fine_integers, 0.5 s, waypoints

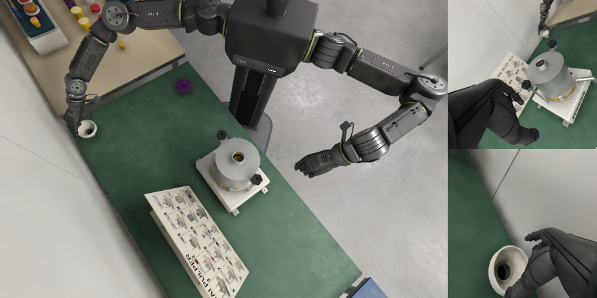R 477 -627 836, -1 0 -100, 99 -11 -1, 71, tips 12 -16 101, 19 98 100, 6 37 62, -8 34 55, -18 33 50. L 458 240 1103, 0 0 -100, -50 87 0, 30, tips 13 -10 104, 12 -69 105, 6 -36 63, -8 -34 56, -18 -33 50. Base. Camera 775 11 1844, -36 -4 -93, -30 95 7
47716,-62672,83574,-23347,-20941,46,7114,1202,-1610,10091,1853,9848,10002,550,3680,6199,-837,3362,5548,-1772,3329,4954,45844,24041,110273,8111,-30304,-3,3004,1316,-975,10434,1246,-6865,10499,557,-3613,6260,-798,-3362,5555,-1775,-3278,5013,0,0,0

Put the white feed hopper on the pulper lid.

47686,-62715,81663,-23372,-20940,55,7132,1184,-1643,10099,1849,9866,10014,551,3687,6199,-843,3408,5526,-1747,3332,4957,45842,24048,110270,8110,-30303,11,2991,1332,-961,10435,1248,-6887,10438,560,-3616,6181,-798,-3361,5563,-1757,-3281,5020,1,0,0
